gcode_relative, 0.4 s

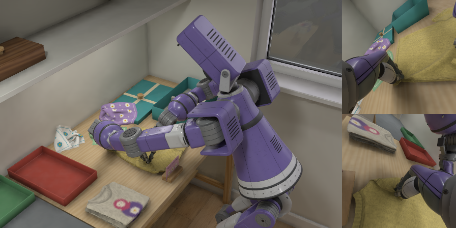R 429 83 24, 0 1 -100, 58 82 1, 0, tips 14 39 125, 21 50 125, 4 49 126, -13 47 122. L 623 94 20, 1 -3 -100, -26 97 -3, 0, tips 13 -49 122, 21 -45 124, 4 -49 125, -13 -47 122. Base. Camera -459 1295 1281, 44 -70 -55, -85 -53 0

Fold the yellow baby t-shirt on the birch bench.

T1 G91 G1 X-7.6 Y-16.0 Z19.5 A-0.6 B0.4 C-2.0 S0.0
T2 G91 G1 X-2.2 Y-18.3 Z23.0 A1.5 B0.3 C0.0 S0.0
